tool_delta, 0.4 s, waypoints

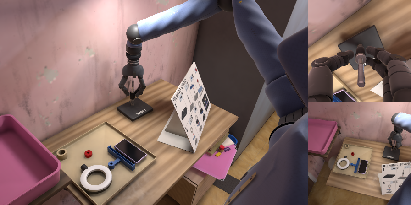R -64 738 1112, -1 100 1, 97 0 23, 28, tips 0 -26 176, 15 25 178, -15 24 178. Base. Camera 851, 4 58 81, 100 -8 0

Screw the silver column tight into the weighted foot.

R498501499501499410500t500500500i500500500m500500500 B500500500
